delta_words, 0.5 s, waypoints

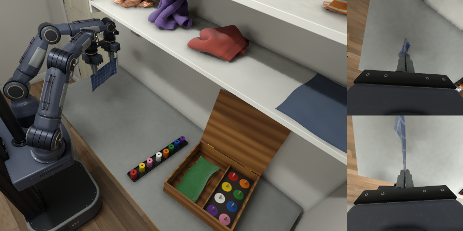R -389 796 1119, 1 100 0, 91 -1 -41, 2. L -319 796 1273, 0 100 -1, 92 -1 -40, 2. Base. Camera 1835, 7 70 71, 99 -10 0

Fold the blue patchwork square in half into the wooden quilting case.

R right 0 tipaway 0 open 1 L right 0 tipaway 0 open 1 B513379479
